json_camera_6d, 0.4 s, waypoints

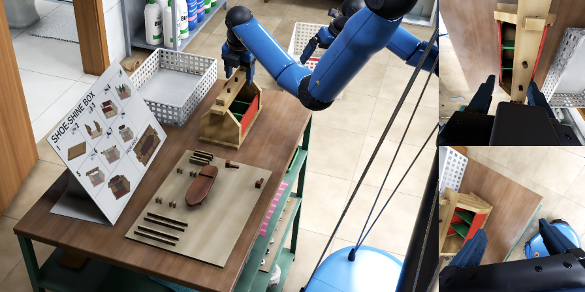R 315 -276 1911, -38 59 71, 89 3 45, 94. L 62 -215 1831, 3 63 78, -88 -35 32, 60. Base. Camera 1152, 1 -79 -61
{"right": {"position": [0.315, -0.276, 1.911], "rotation": [-0.241, -0.803, 0.545, 0.895, 0.034, 0.445], "gripper": 0.094}, "left": {"position": [0.062, -0.215, 1.831], "rotation": [-0.470, 0.697, -0.541, -0.882, -0.348, 0.317], "gripper": 0.060}, "base": [0.000, 0.000, 0.000]}

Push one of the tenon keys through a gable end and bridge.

{"right": {"position": [0.315, -0.276, 1.910], "rotation": [-0.240, -0.804, 0.544, 0.895, 0.034, 0.445], "gripper": 0.094}, "left": {"position": [0.119, -0.171, 1.779], "rotation": [-0.786, 0.409, -0.464, -0.610, -0.636, 0.473], "gripper": 0.038}, "base": [0.000, 0.000, 0.000]}
